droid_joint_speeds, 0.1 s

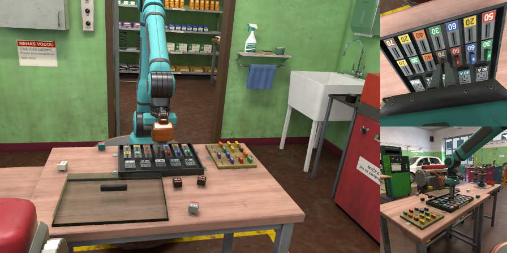R joints 27 -2 125 0 56 0, 518 -232 54, 0 0 -100, 45 90 0, 7. Camera 1367 -802 532, -72 60 -36, 62 78 7

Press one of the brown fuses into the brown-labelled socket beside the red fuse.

[0.00, 0.03, 0.04, 0.00, -0.07, 0.00, 1.00]
